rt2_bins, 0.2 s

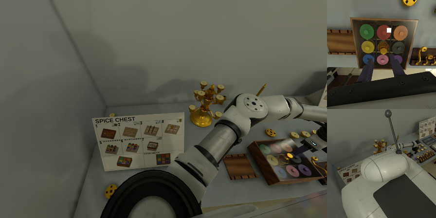R 338 -656 172, -1 0 -100, 13 -99 0, 42. Base. Head -12 48. Camera 247 -16 695, 65 -14 -74, -21 -98 0

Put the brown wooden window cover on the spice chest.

0 125 147 148 128 128 128 157 128 128 128 128 128
